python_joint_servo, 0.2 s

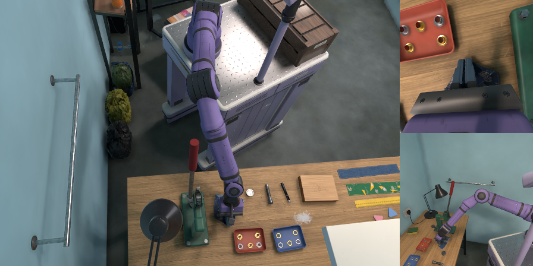R joints -51 72 27 76 -98 21 -97, 569 694 823, 28 50 -82, 87 -49 0, 2. Camera 914 768 2144, -31 -33 -89, -84 53 10
arm.servo_j([-0.896, 1.249, 0.468, 1.319, -1.716, 0.358, -1.690])
arm.gripper.move(0.002)

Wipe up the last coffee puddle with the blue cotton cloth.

arm.servo_j([-0.915, 1.269, 0.495, 1.291, -1.699, 0.388, -1.710])
arm.gripper.move(0.005)
